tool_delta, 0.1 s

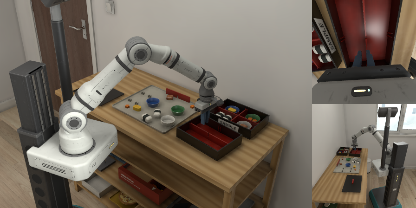R 240 980 1464, 0 100 0, -73 0 -68, 14. Base. Camera 1073, 0 52 86, 100 0 0

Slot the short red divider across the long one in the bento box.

R448471491500500498505 B500500500
